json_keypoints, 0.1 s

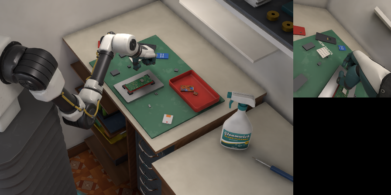R 518 -306 945, 1 0 -100, 92 -40 0, 8, tips 17 30 105, 18 62 106, 6 44 73, -10 40 65, -21 39 59. Base. Camera -716 -800 2172, 64 25 -73, 35 -94 -1
{"arm": {"points": [517.0, -306.7, 1064.9, 504.9, -300.7, 944.8, 530.4, -311.8, 944.9], "thumb": [17.3, 29.9, 105.3], "index": [18.1, 61.8, 106.3], "middle": [6.0, 43.6, 73.3], "ring": [-9.8, 39.7, 65.4], "little": [-21.0, 39.4, 59.1]}, "base": [0.0, 0.0, 0.000]}

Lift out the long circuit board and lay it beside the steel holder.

{"arm": {"points": [474.5, -323.3, 1063.3, 464.3, -316.8, 943.4, 484.0, -329.0, 943.3], "thumb": [18.3, 34.9, 104.3], "index": [19.1, 56.8, 105.3], "middle": [6.0, 43.6, 72.3], "ring": [-9.8, 40.7, 64.4], "little": [-21.0, 39.4, 58.1]}, "base": [-0.1, -0.1, 0.000]}
